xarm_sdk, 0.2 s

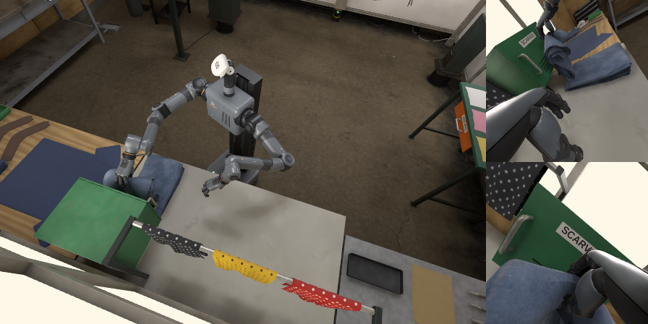R 794 -25 1119, 31 14 -94, 86 38 34, 16, tips 6 28 123, 25 58 125, 6 63 126, -14 67 121. L 493 294 1041, -1 -1 -100, -82 57 0, 62, tips 17 -7 123, 27 -86 124, 6 -86 124, -16 -86 121. Base. Camera 849 749 2290, -41 -31 -86, -66 75 5
right.set_servo_cartesian([793.6, -25.3, 1119.4, 160.3, 0.0, 114.0])
right.set_gripper_position(145)
right.move_thumb(5.6, 27.8, 123.0)
right.move_index(24.5, 58.4, 125.0)
right.move_middle(5.6, 62.9, 126.4)
right.move_ring(-14.4, 67.5, 120.9)
left.set_servo_cartesian([492.6, 294.4, 1040.9, 179.8, -0.8, -124.6])
left.set_gripper_position(552)
left.move_thumb(16.8, -7.3, 123.4)
left.move_index(27.1, -86.0, 124.3)
left.move_middle(5.6, -86.3, 124.0)
left.move_ring(-16.1, -86.2, 121.3)
base.move(0.0, 0.0, 0.0)

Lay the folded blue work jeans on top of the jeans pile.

right.set_servo_cartesian([797.1, -24.2, 1135.5, 157.9, 0.1, 114.0])
right.set_gripper_position(13)
right.move_thumb(21.7, 73.1, 102.7)
right.move_index(22.6, 35.6, 114.2)
right.move_middle(5.6, 45.1, 118.2)
right.move_ring(-14.4, 61.3, 119.5)
left.set_servo_cartesian([491.6, 294.5, 1041.4, 179.8, -0.7, -124.6])
left.set_gripper_position(548)
left.move_thumb(17.0, -7.8, 123.5)
left.move_index(27.1, -85.4, 124.3)
left.move_middle(5.6, -85.7, 124.0)
left.move_ring(-16.0, -85.7, 121.0)
